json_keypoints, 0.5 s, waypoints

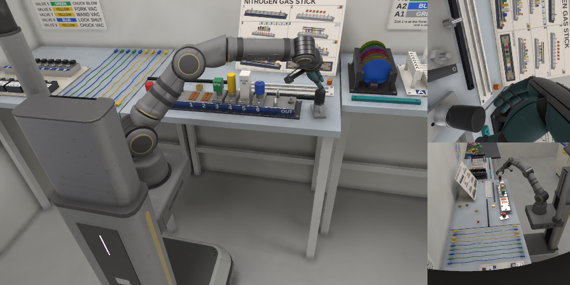R 395 -507 960, 10 -49 -86, 98 21 0, 47, tips 13 9 105, 18 69 105, 4 69 105. Base. Camera -613 -476 1509, 74 27 -62, 27 -96 -9
{"arm": {"points": [382.1, -447.8, 1063.4, 361.6, -513.8, 959.7, 427.5, -499.8, 959.6], "thumb": [13.1, 9.2, 104.8], "index": [17.8, 69.0, 105.2], "middle": [3.8, 69.4, 105.5]}, "base": [0.0, 0.0, 0.000]}

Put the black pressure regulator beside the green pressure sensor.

{"arm": {"points": [382.1, -446.1, 1030.9, 361.5, -512.4, 927.3, 427.8, -498.4, 927.4], "thumb": [13.3, 8.5, 104.8], "index": [17.8, 69.2, 105.2]}, "base": [-0.1, -0.1, 0.000]}
